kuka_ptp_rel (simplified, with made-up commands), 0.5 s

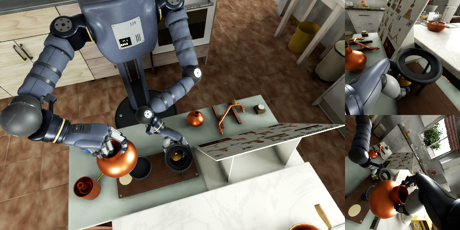R joints 72 45 -35 87 93 -86 -48, 599 -230 315, 33 8 -94, 19 97 15, 49, tips 15 15 124, 23 80 125, 6 78 125, -10 43 56, -22 42 51. L joints 50 -1 -72 79 -5 -104 146, 608 -28 34, 61 -20 -77, -31 -95 0, 41, tips 15 -20 124, 24 -75 125, 7 -76 125, -10 -43 56, -22 -42 51. Torso joints 654. Camera 854 -148 834, -46 21 -86, 45 89 -2

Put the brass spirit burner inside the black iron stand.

R: PTP_REL {A1 0.04, A2 -0.05, A3 -0.03, A4 -0.05, A5 -0.03, A6 -0.01, A7 0.00}
R: GRIP(33.9)
L: PTP_REL {A1 -0.04, A2 -0.02, A3 -0.02, A4 -0.10, A5 -0.01, A6 0.09, A7 0.04}
L: GRIP(52.5)
L: SET_thumb({thumb_x -1.2, thumb_y 18.8, thumb_z 2.6})
L: SET_index({index_x 0.6, index_y -12.0, index_z 1.4})
L: SET_middle({middle_x -0.4, middle_y -13.1, middle_z 1.6})
L: SET_ring({ring_x 0.2, ring_y 1.0, ring_z 1.6})
L: SET_little({little_x -0.4, little_y 1.2, little_z 1.5})
